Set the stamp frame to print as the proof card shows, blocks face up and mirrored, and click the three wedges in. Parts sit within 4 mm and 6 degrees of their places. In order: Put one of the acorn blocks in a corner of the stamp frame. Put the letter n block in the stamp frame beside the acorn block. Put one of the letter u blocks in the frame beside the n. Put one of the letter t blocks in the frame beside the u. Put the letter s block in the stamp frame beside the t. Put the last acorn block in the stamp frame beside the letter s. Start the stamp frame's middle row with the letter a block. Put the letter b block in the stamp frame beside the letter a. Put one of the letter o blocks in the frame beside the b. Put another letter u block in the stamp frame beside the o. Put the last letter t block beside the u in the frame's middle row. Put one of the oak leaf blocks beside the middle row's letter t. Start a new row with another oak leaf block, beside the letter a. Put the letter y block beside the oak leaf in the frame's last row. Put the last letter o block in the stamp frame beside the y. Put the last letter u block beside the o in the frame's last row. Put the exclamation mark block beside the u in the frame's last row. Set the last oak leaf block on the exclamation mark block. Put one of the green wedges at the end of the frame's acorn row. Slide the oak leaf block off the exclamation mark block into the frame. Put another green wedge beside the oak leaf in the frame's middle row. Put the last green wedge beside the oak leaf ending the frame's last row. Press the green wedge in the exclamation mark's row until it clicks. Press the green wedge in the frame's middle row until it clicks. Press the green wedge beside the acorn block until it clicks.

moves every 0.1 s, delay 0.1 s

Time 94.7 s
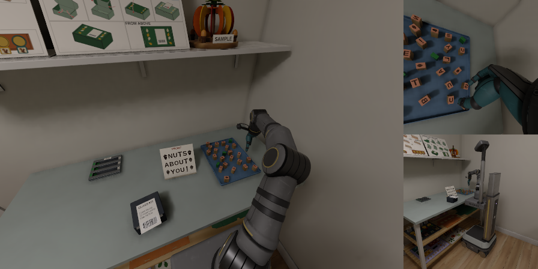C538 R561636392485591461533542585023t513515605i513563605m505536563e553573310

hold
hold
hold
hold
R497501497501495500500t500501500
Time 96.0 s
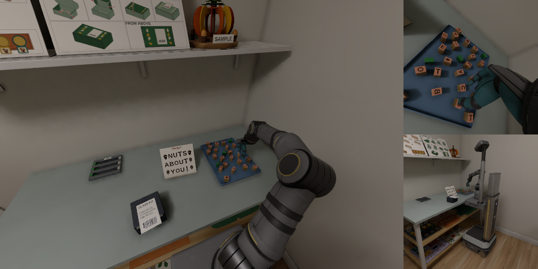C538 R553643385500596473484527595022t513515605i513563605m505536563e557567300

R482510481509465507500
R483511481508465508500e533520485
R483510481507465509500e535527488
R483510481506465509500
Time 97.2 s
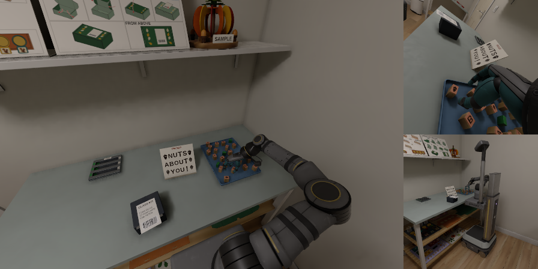C538 R535651366488598487402491519022t513515605i513563605m505536563e580591295

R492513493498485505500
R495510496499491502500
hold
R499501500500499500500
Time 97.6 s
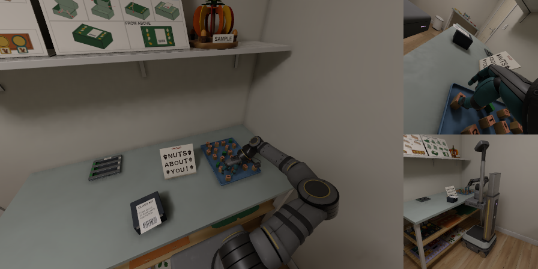C538 R532655363485597482401484496022t513515605i513563605m505536563e580597300

hold
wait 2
R499493508502505499500t500503500i500498500
R498487518504511498500t500506499i500495499
R496485533507519497500t502521495i502480495m500500498
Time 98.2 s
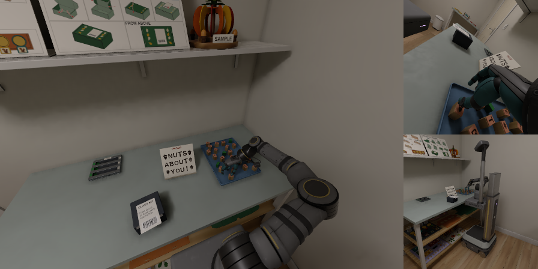C538 R532654364485597484401485499020t513517605i513563605m505536563e580597300

R494490544508526496500t500503500i500498500m500501500e496491501
R492494553510532494500t501515496i501486496m500500498
R491497557511534493500t499490502i499509502m500500501
R490498559511535491500i499507502
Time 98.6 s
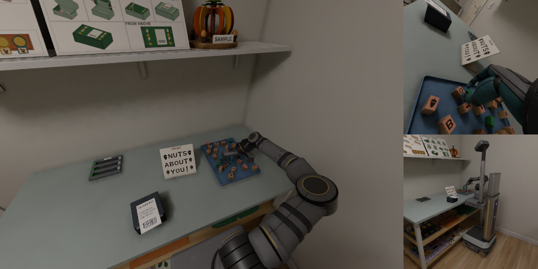C538 R530651380488599497405489528002t514529602i514550603m505537561e578594301

R490500560510536490500
R490500561509536489500
R490500561508535488500
R490501561507535488500
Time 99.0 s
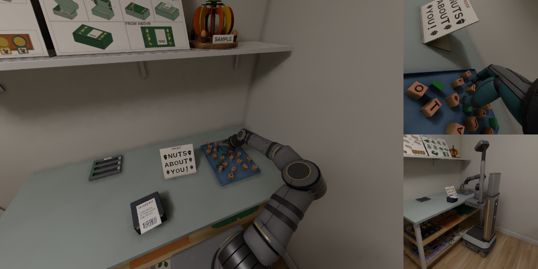C538 R527652401501599510423495564017t513519604i513560606m505537562e569585307

R489501561506535487500
R490502558505532487500
R491503552504528488500
R493508540503522491500
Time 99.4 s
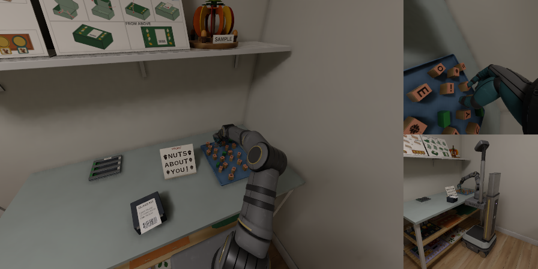C538 R524653421520597511454500589017t513518604i513560606m505537562e546580320

R495511528502516493500
R497510515
R499505507501504497500
hold
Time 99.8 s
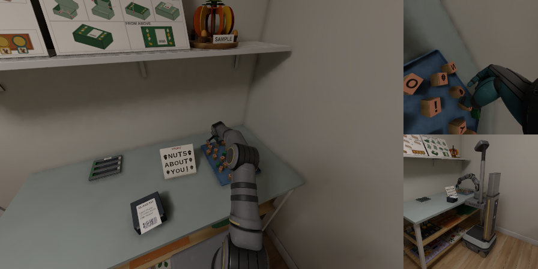C538 R523656430529595508470501595017t513518604i513560606m505537562e532586327

hold
hold
R502508501500499500500
R503516502
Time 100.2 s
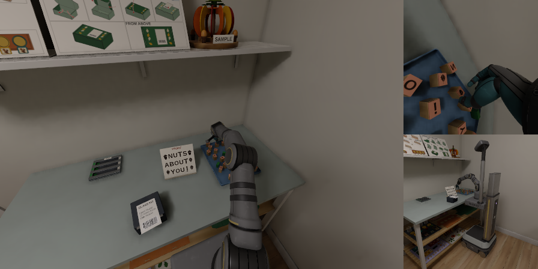C538 R523656430530595509470500596017t513518604i513560606m505537562e531587328

R503520502
R501517501t500503500i500496500
R500510501t500505500i500494500
Rt500505500i500494500
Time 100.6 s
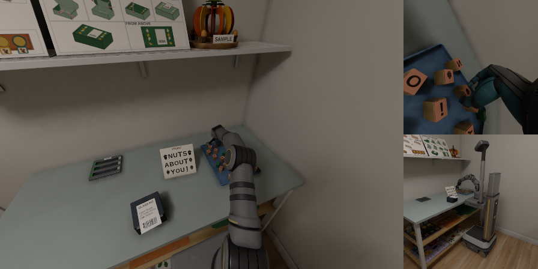C538 R523662431529595509470500595016t513519604i513558606m505537562e531590329

Rt500505500i500493500
Rt500504500
Rt500504500
Rt500502499i501496498
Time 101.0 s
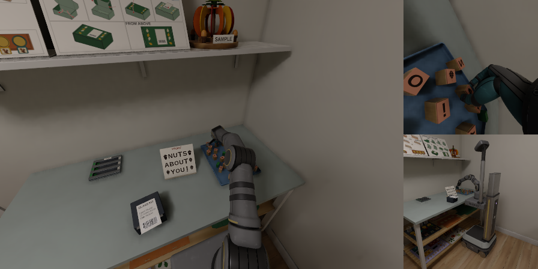C538 R523663431529595509470500595008t513524605i513552606m505537562e531590330

Rt500506498i501492497m500500498
R500498500t501509497i502489496m500500497
R500493500
R500485500m500500497
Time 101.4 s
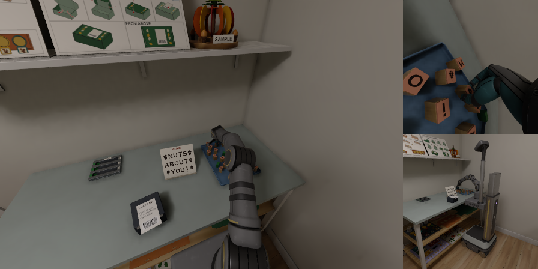C538 R523662431530595509470500595007t513524604i513550605m505537560e531590330

R500474500m500500497
R500468500500499500500
R499473500500494500500
R498486500500488500500m500500497
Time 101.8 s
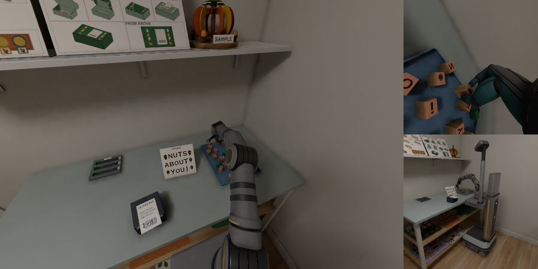C538 R523654431530595509469500595007t513524604i513550605m505537557e531588328

R496496500500480500500
R495500501500475500500
R496500501500477500500m500500498
R497500501500482501500
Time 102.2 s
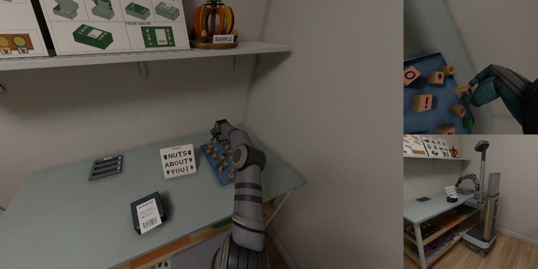C538 R522652431527595516448501585007t513524604i514550605m505537555e537588328

R498499500500489501500
R499499500
hold
hold
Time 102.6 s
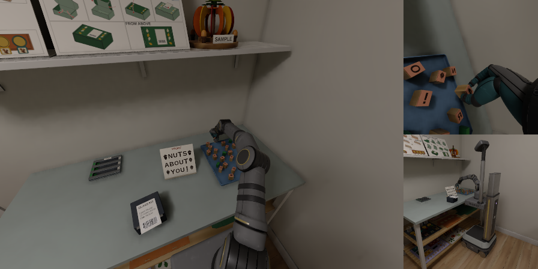C538 R521652432524595519437500578007t513524604i514550605m505537553e541591328

hold
R499511500501501499500
R499521500502501499500e502506502
R499527500
R500525500501501500500
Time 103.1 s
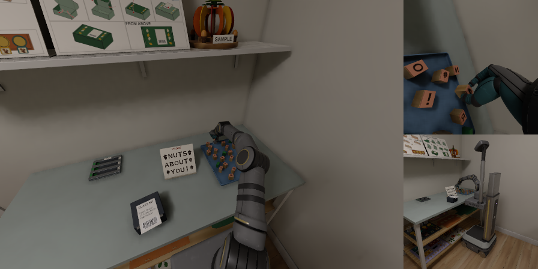C538 R521655432525595520438500578007t513524604i513550605m505537553e541592329

R501518500
R500513500t501507498i501493498m500501499
R500507500t500502500i500498500m500501500
Rt500499500i500501500m500499500
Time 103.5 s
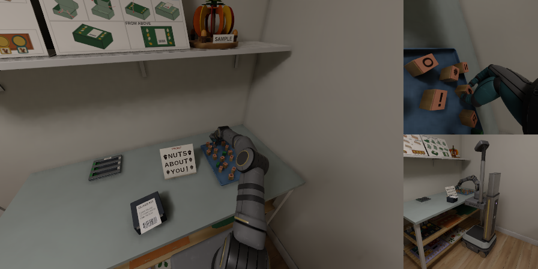C538 R521662432525595521438499579007t513524604i513551605m505537553e542595329

Ri500501500m500499501
Rt500498500i500502500
Rt500498500i500502500
Rt500495500i500507500m500500501
Rm500500504
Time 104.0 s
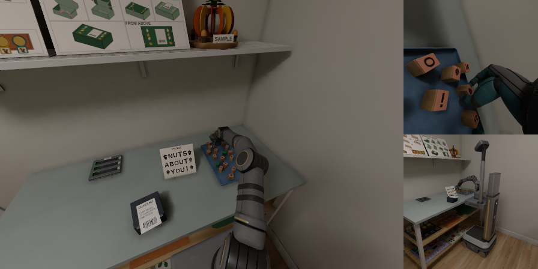C538 R521663432525595521438499579011t513522604i513553606m505537554e542595330

Rt500497500m500500505
Rm500500505
R500497500i499501500m500500505
R500487500
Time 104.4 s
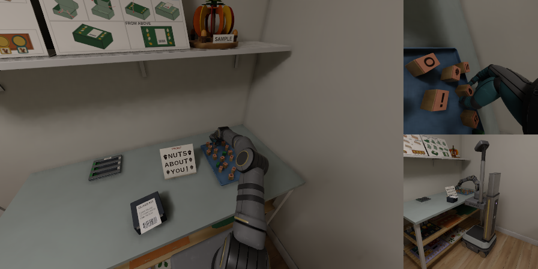C538 R521663432525595521438499579017t513518604i513559606m505536559e542595330

R500477500i499501500
R500478500500504502500i500501500
R500487500499510503500
R500496500498519506500
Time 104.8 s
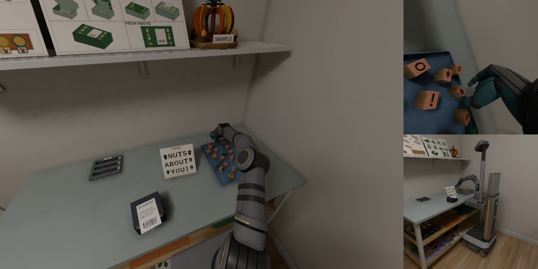C538 R521657432524595520440498580018t513518604i513561606m505536562e542592329

R500499500498526508500
R500499500499531510500
R501499500500533511500
R501498500501534512500
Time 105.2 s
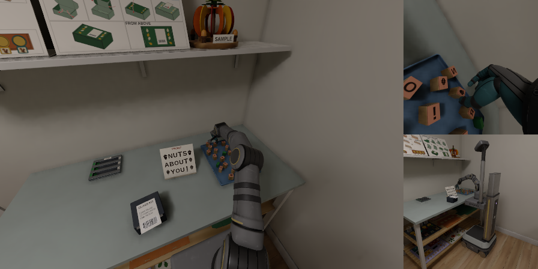C538 R521656431521597512463496593018t513518604i513561606m505536562e536589328

R501498500502534512500
R501499499503534511500
R501499499505534510500
R501499499506534510500
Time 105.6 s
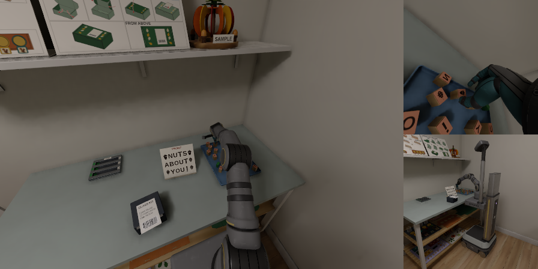C538 R521656431510599507503492600018t513518604i513561606m505536562e527586328

R500499498507534510500
R500499498508534509500
R500499498508533508500e475506499
R500499498509531506500
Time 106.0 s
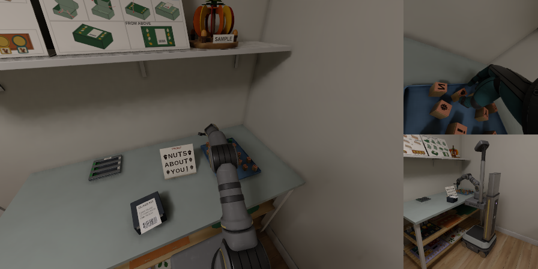C538 R521656431502599512543488589018t513518604i513561606m505536562e516586327

R500499498508527505500
R500499499507521504500
R500499499505515503500
hold
